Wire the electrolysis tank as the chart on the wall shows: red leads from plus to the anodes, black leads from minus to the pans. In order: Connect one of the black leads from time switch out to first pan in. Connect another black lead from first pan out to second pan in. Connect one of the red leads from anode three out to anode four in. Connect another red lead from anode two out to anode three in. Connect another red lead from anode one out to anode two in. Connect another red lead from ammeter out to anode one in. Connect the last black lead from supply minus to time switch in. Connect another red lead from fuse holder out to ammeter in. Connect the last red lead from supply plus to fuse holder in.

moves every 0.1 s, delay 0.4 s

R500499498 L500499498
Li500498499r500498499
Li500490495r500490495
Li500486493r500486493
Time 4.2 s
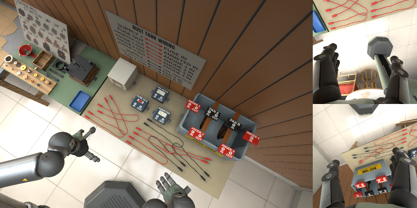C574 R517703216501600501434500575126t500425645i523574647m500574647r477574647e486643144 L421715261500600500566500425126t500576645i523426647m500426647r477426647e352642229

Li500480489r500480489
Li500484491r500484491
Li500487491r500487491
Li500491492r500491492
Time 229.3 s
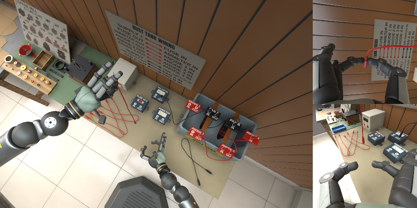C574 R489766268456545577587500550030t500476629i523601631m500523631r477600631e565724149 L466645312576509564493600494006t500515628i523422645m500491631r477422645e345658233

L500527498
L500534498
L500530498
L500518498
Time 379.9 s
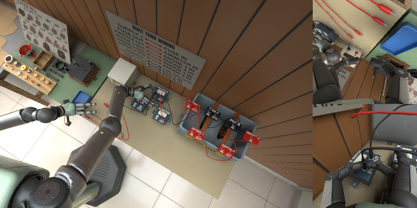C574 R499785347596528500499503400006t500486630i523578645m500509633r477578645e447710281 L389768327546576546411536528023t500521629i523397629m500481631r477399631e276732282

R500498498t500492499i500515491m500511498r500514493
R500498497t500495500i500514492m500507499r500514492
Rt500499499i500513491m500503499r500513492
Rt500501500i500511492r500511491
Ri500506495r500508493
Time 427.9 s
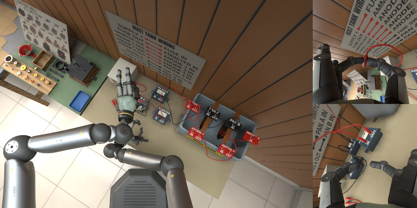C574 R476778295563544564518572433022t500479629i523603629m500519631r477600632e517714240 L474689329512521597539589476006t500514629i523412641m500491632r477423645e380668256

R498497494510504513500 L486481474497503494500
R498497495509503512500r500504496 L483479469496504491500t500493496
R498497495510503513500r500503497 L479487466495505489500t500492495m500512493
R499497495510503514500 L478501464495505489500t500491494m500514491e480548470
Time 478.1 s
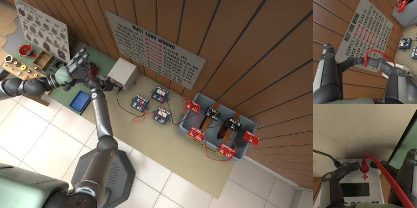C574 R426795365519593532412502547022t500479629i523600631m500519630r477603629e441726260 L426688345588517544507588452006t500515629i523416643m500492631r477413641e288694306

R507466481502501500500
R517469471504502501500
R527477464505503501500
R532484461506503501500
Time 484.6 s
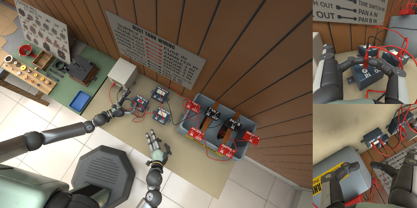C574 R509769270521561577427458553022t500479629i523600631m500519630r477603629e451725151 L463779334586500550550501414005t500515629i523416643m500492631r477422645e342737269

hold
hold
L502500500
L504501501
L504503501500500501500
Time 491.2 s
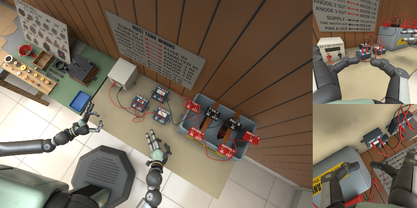C574 R509769270521561577427458553022t500479629i523600631m500519630r477603629e451725152 L418762305587500550550501413023t500521629i523398629m500481631r477398629e286733257

done
